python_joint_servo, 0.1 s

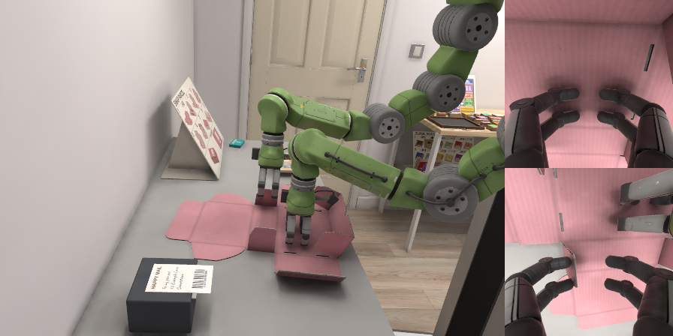R joints -11 9 36 60 143 128 59, 546 -73 57, 1 14 -99, 3 99 14, 44, tips 18 -30 130, 18 30 130, -18 30 130, -18 -30 131. L joints -22 4 20 79 135 127 65, 468 39 0, 1 -1 -100, 2 100 -1, 24, tips 18 20 130, 18 -20 130, -18 -20 131, -18 20 131. Torso joints 740. Base. Camera 563 852 543, 3 -92 -40, -100 -6 6
right.servo_j([-0.188, 0.155, 0.622, 1.040, 2.489, 2.229, 1.022])
right.gripper.move(0.044)
right.move_thumb(0.018, -0.030, 0.130)
right.move_index(0.018, 0.030, 0.130)
right.move_middle(-0.018, 0.030, 0.130)
right.move_ring(-0.018, -0.030, 0.131)
left.servo_j([-0.385, 0.066, 0.345, 1.382, 2.353, 2.224, 1.141])
left.gripper.move(0.024)
left.move_thumb(0.018, 0.020, 0.130)
left.move_index(0.018, -0.020, 0.130)
left.move_middle(-0.018, -0.020, 0.131)
left.move_ring(-0.018, 0.020, 0.131)
torso.move(0.740)
base.move(0.000, 0.000, 0.000)

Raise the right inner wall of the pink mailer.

right.servo_j([-0.121, 0.098, 0.719, 1.055, 2.411, 2.351, 0.884])
right.move_thumb(0.018, -0.029, 0.131)
right.move_ring(-0.018, -0.031, 0.131)
left.servo_j([-0.384, 0.071, 0.317, 1.365, 2.378, 2.180, 1.166])
left.gripper.move(0.039)
left.move_thumb(0.018, 0.024, 0.134)
left.move_index(0.018, -0.031, 0.137)
left.move_middle(-0.018, -0.023, 0.133)
left.move_ring(-0.018, 0.024, 0.134)
torso.move(0.739)
